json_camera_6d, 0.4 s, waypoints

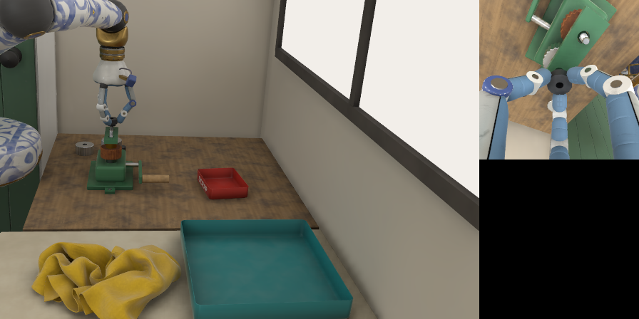R -320 -105 1445, -8 93 35, -98 -1 -21, 22, tips 0 -19 146, 17 8 146, -16 10 146. Base. Camera 586, 8 -93 -35
{"arm": {"position": [-0.320, -0.105, 1.445], "rotation": [0.191, 0.361, -0.913, -0.978, -0.008, -0.208], "gripper": 0.022, "thumb": [0.000, -0.019, 0.146], "index": [0.017, 0.008, 0.146], "middle": [-0.016, 0.010, 0.146]}, "base": [0.000, 0.000, 0.000]}

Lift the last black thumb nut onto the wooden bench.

{"arm": {"position": [-0.321, -0.132, 1.465], "rotation": [0.091, 0.358, -0.929, -0.992, -0.044, -0.114], "gripper": 0.007, "thumb": [0.000, -0.004, 0.140], "index": [0.001, -0.004, 0.136], "middle": [-0.001, 0.002, 0.138]}, "base": [0.000, 0.000, 0.000]}
